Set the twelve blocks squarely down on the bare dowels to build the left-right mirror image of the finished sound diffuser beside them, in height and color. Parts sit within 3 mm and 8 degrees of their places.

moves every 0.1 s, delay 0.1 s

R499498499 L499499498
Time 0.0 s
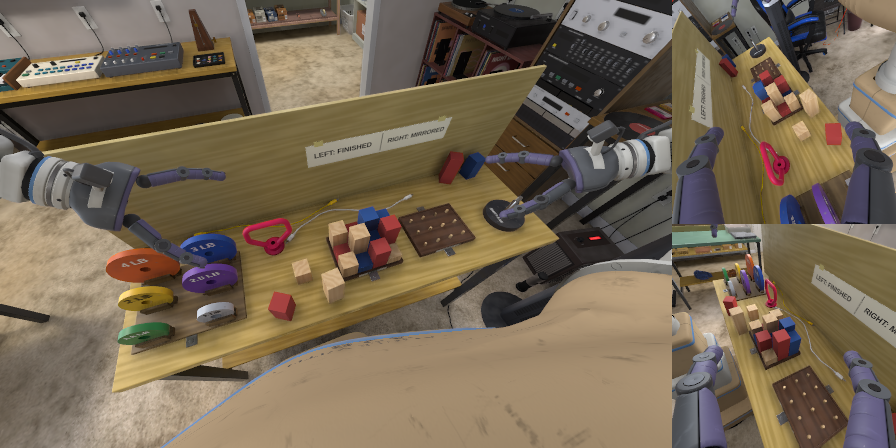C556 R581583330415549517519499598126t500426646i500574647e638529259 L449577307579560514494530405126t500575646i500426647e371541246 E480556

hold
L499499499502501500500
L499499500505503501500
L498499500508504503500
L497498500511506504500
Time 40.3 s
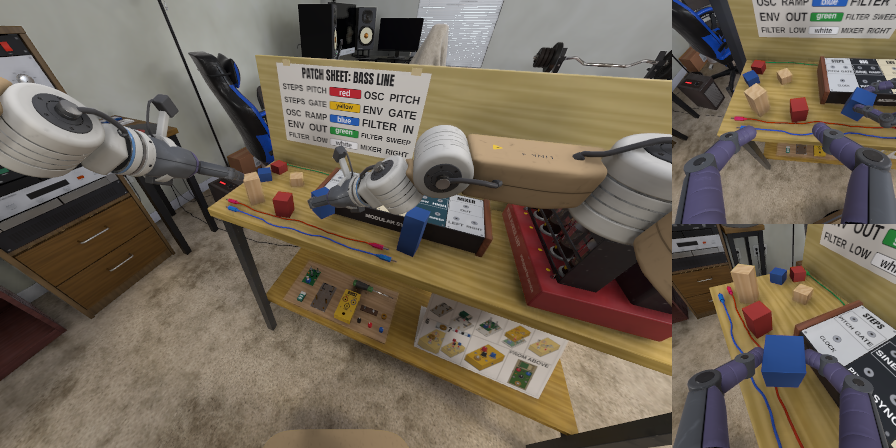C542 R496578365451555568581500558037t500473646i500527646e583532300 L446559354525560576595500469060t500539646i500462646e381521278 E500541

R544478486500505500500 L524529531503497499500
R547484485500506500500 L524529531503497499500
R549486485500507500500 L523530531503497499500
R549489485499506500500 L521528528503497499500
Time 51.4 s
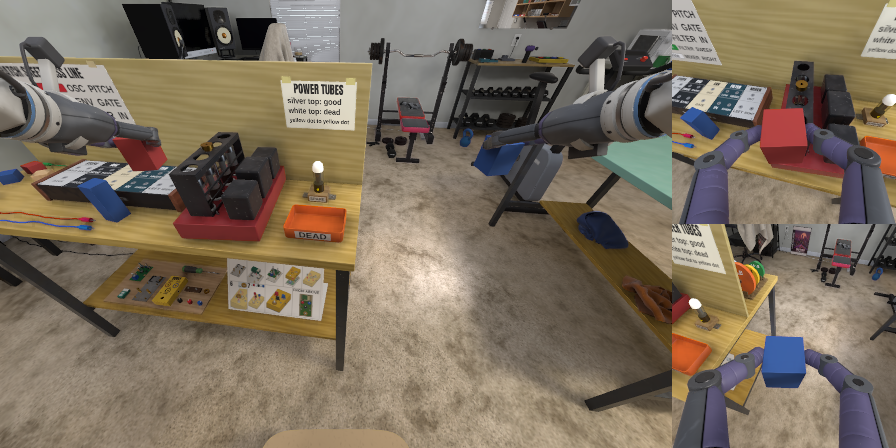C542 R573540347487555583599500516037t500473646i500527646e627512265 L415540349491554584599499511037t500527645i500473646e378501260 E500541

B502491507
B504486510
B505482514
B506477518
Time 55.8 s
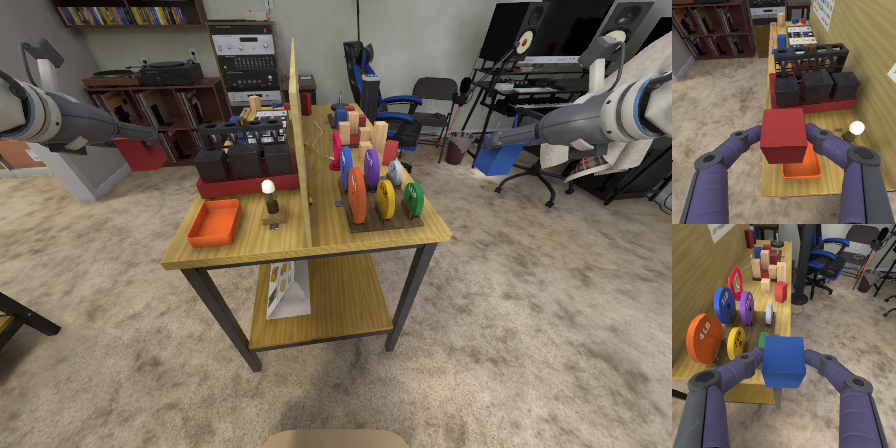C542 R573540347487555583599500516037t500473646i500527646e626512263 L415540348491554584599500511037t500527645i500473646e377501261 E500541

B505482514
B503487510
B502492506
hold
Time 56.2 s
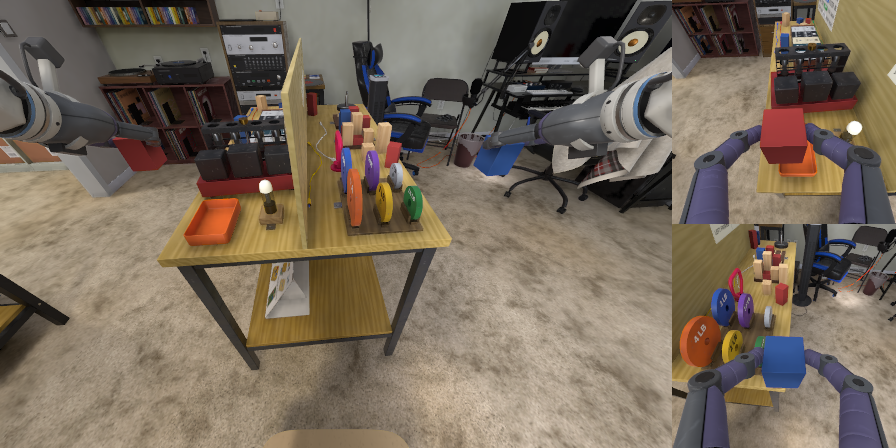C542 R573541347487555583599500516037t500473646i500527646e626512264 L415540348491554583599500511037t500527645i500473646e378501260 E500541

hold
hold
hold
hold
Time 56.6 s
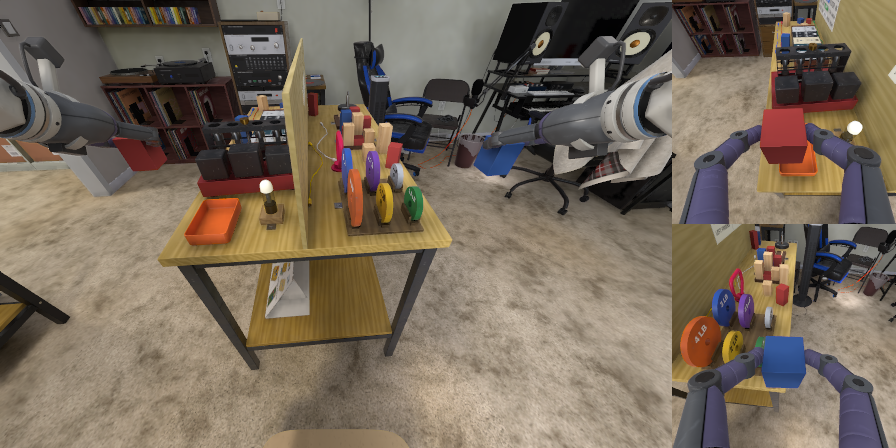C542 R573540347487555583599500516037t500473646i500527646e627512265 L415540348491554584599499511037t500527645i500473646e378501260 E500541

hold
B500497503
B500492506
B499487510
B499483514
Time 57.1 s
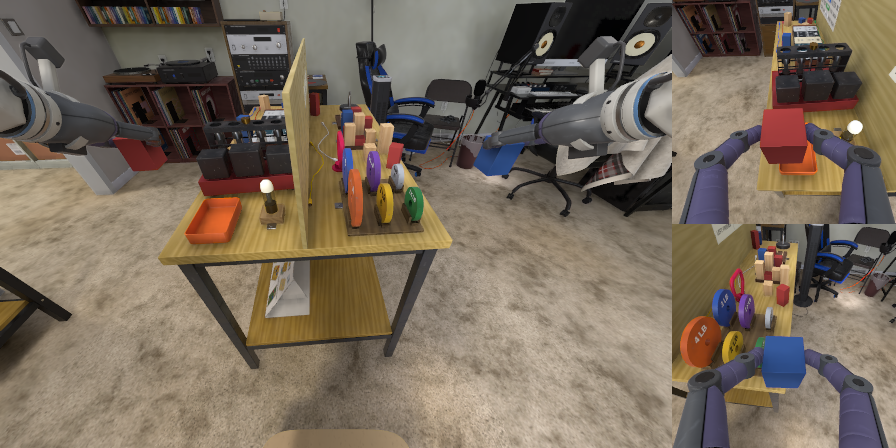C542 R573540347487555583599500516037t500473646i500527646e628512265 L415541349491554583599499511037t500527645i500473646e379501260 E500541

B500477519
B500473522
B499468526
B499464529
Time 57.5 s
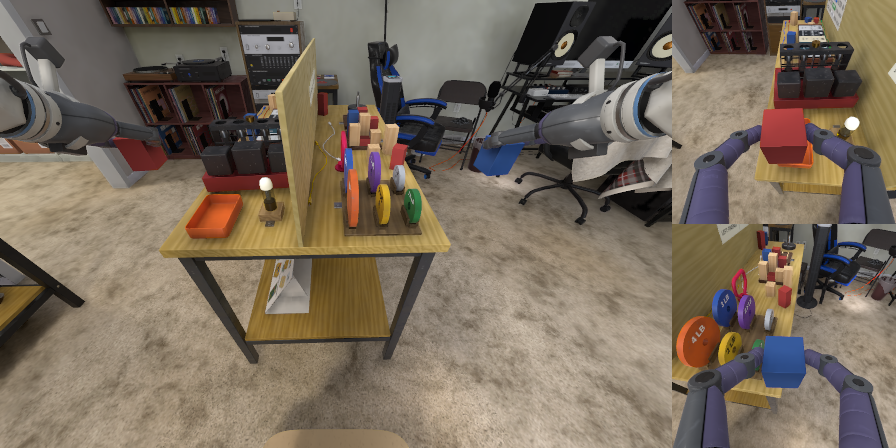C542 R573540347487555583599500516037t500473646i500527646e626512264 L415541349491554583599499511037t500527645i500473646e377501262 E500541

B499460533
B500457535
B500451539
B500448542
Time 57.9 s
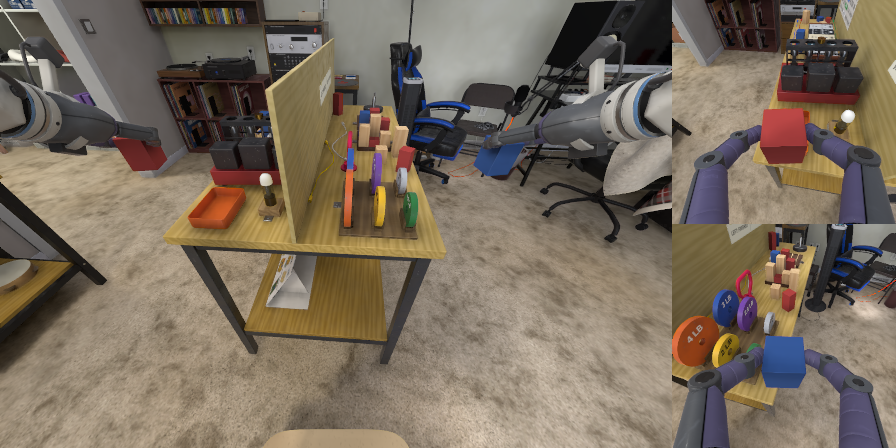C542 R573540347487555583599500516037t500473646i500527646e625512263 L415540349491554584599499511037t500527645i500473646e377501262 E500541

B500445545
B500443547
B500439550
B500437551
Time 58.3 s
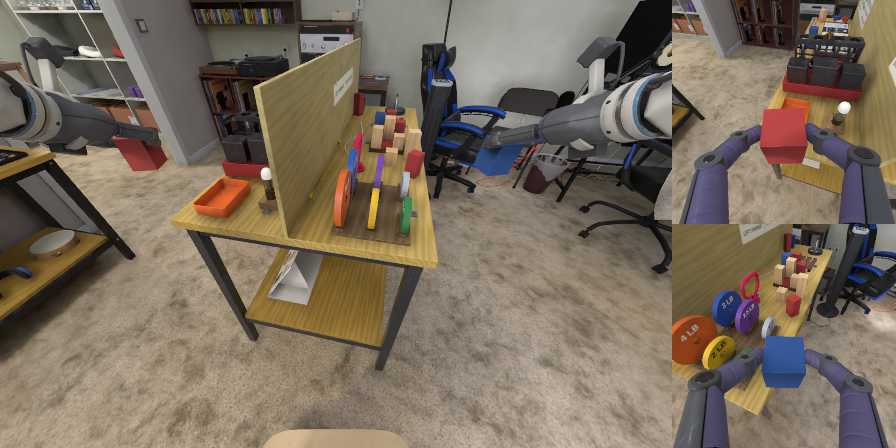C542 R573540347487555583599500516037t500473646i500527646e625512263 L415541349491554584599499511037t500527645i500473646e376501263 E500541

B500435553
B500432555
B501429558
B501430557
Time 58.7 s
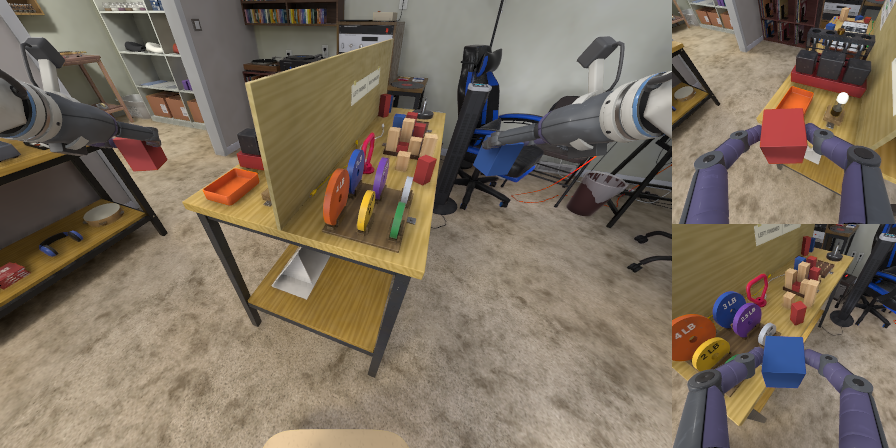C542 R573540347487555583599500516037t500473646i500527646e624512263 L415541349491554584599499511037t500527645i500473646e376501264 E500541

B501428558
B501427559
B501426561
B501425562
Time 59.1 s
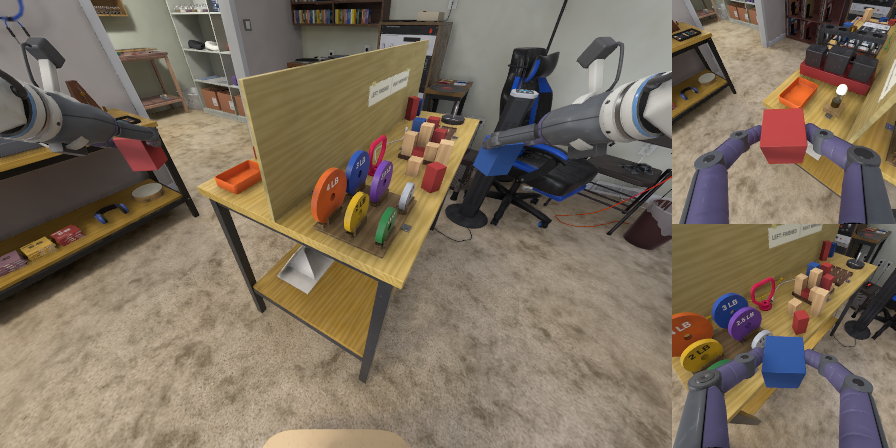C542 R573540347487555583599500516037t500473646i500527646e624512262 L415541349491554584599499511037t500527645i500473646e376501264 E500541

B500428559
B500426559
B501427559
B501430557
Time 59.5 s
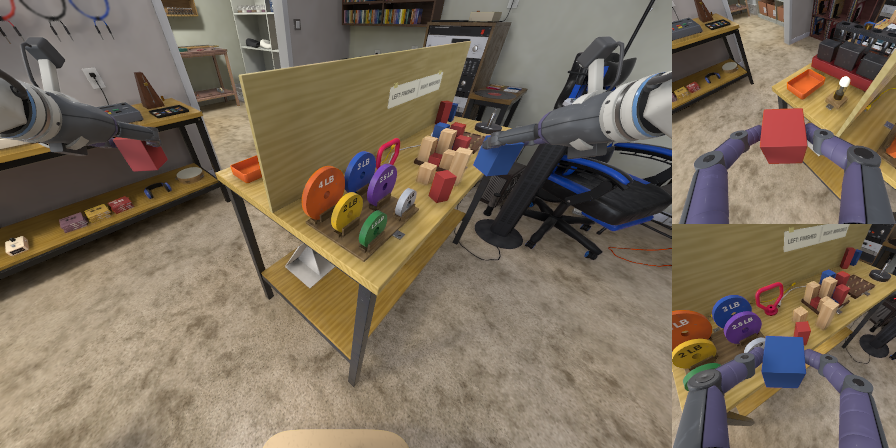C542 R573540347487555583599500516037t500473646i500527646e627512265 L415541349491554584599499511037t500527645i500473646e379501261 E500541

B501430557
B501431556
B500433554
Lt500493499i500513496 B500436552
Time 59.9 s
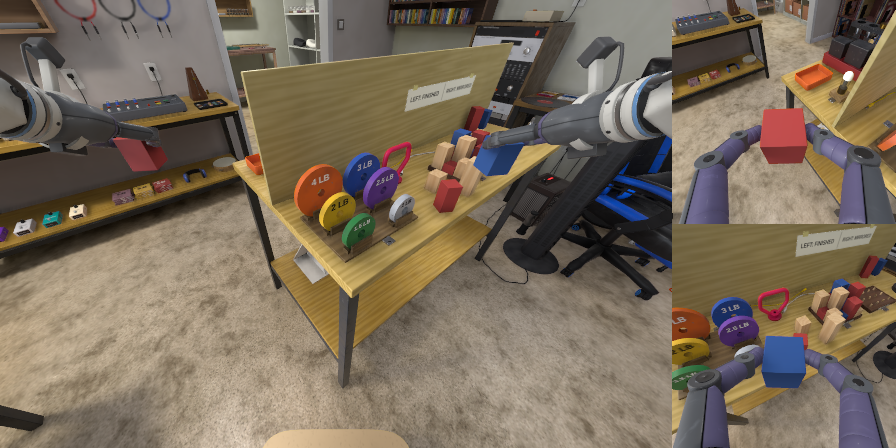C542 R573540347487555583599500516037t500473646i500527646e624512263 L415540349491554584599499511037t500527645i500473646e375501263 E500541

B500439550
B500441548
B500444546
B500449542
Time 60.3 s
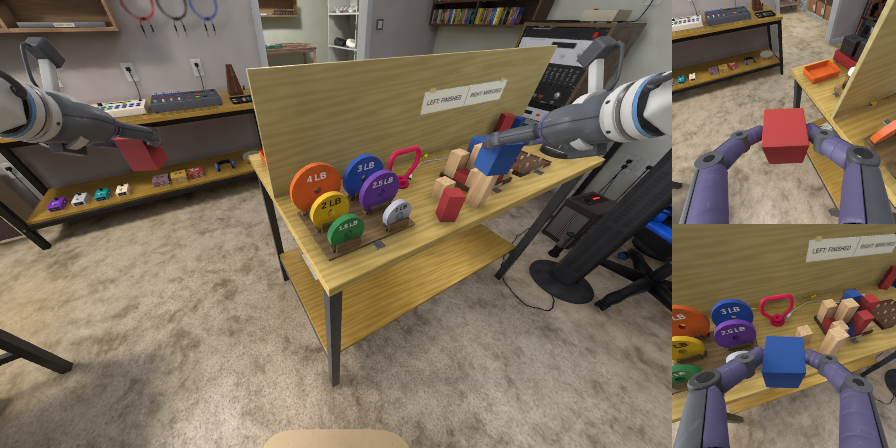C542 R573540347487555583599500516037t500473646i500527646e625512263 L415540349491554584599499511037t500528646i500474646e376501263 E500541

B500453538
B500455537
B500459533
B499464529
